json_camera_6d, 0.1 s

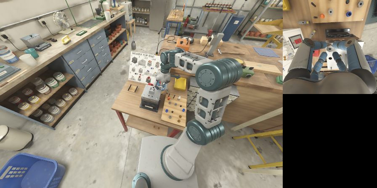R 155 -57 752, 0 61 80, -91 33 -25, 31, tips 0 -25 157, 25 0 157, 0 25 158, -25 0 157. Base. Camera 749, 0 -60 -80
{"arm": {"position": [0.155, -0.057, 0.752], "rotation": [0.411, 0.726, -0.552, -0.912, 0.326, -0.249], "gripper": 0.031, "thumb": [0.000, -0.025, 0.157], "index": [0.025, 0.000, 0.157], "middle": [0.000, 0.025, 0.158], "ring": [-0.025, 0.000, 0.157]}, "base": [0.000, 0.000, 0.000]}

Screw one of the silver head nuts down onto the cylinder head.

{"arm": {"position": [0.155, -0.054, 0.756], "rotation": [0.783, 0.496, -0.377, -0.623, 0.623, -0.474], "gripper": 0.031, "thumb": [0.000, -0.025, 0.157], "index": [0.025, 0.000, 0.157], "middle": [0.000, 0.025, 0.158], "ring": [-0.025, 0.000, 0.157]}, "base": [0.000, 0.000, 0.000]}
